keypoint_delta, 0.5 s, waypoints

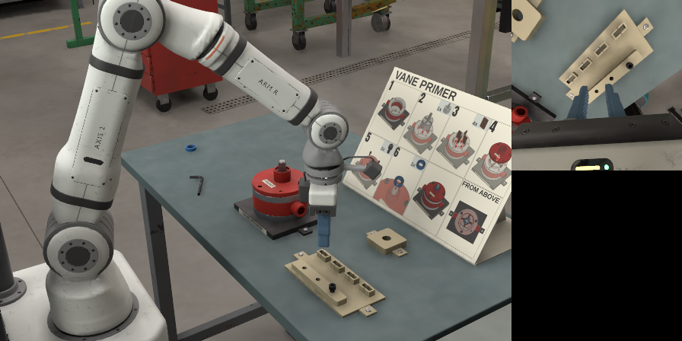R 97 687 1089, 0 100 0, -14 0 -99, 26. Camera 1632, -2 45 89, 100 4 0

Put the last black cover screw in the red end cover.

R508534435487500500516500501
